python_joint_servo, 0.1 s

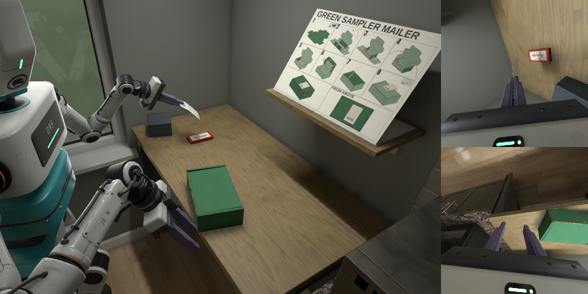R joints 79 59 -75 126 59 -86 67, 497 -235 149, 53 -1 -85, 2 100 0, 50. L joints 10 35 15 132 16 -90 105, 511 454 206, 79 33 -51, -53 -3 -85, 0. Torso joints 383. Base. Camera 469 -744 775, 16 81 -56, 98 -17 2
right.servo_j([1.370, 1.028, -1.302, 2.207, 1.029, -1.492, 1.168])
right.gripper.move(0.050)
left.servo_j([0.180, 0.609, 0.262, 2.300, 0.273, -1.570, 1.837])
left.gripper.move(0.000)
torso.move(0.383)
base.move(0.000, 0.000, 0.000)

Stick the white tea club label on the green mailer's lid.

right.servo_j([1.370, 1.030, -1.301, 2.207, 1.030, -1.490, 1.167])
left.servo_j([0.321, 0.561, 0.062, 2.259, 0.145, -1.625, 1.900])
